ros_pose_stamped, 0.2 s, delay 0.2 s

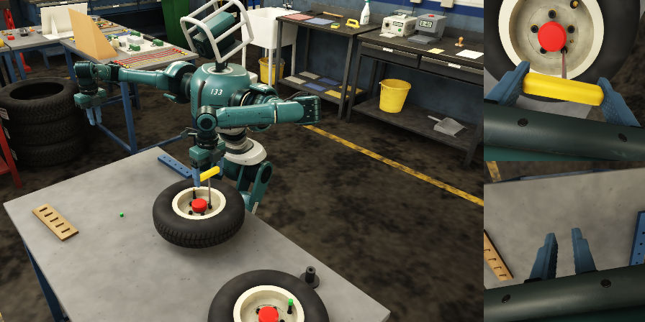R 419 -322 243, 0 1 -100, -100 3 0, 20. L 403 276 222, 0 -1 -100, -99 10 0, 84. Base. Camera 1142 1002 922, -66 -53 -53, -63 78 1
right_pose: {position: {x: 0.4189, y: -0.3221, z: 0.2433}, orientation: {x: -0.697, y: 0.717, z: 0.002, w: 0.005}}
right_gripper: {position: 0.0196}
left_pose: {position: {x: 0.4029, y: 0.2761, z: 0.2222}, orientation: {x: 0.671, y: -0.742, z: 0.003, w: 0.004}}
left_gripper: {position: 0.0842}
base: {forward: 0.0000, left: 0.0000, turn_left: 0.000}

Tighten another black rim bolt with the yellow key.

right_pose: {position: {x: 0.4189, y: -0.3221, z: 0.2431}, orientation: {x: -0.697, y: 0.717, z: 0.002, w: 0.004}}
left_pose: {position: {x: 0.4022, y: 0.2776, z: 0.2201}, orientation: {x: 0.260, y: -0.966, z: 0.001, w: 0.007}}
left_gripper: {position: 0.0749}
base: {forward: -0.0001, left: 0.0000, turn_left: 0.000}
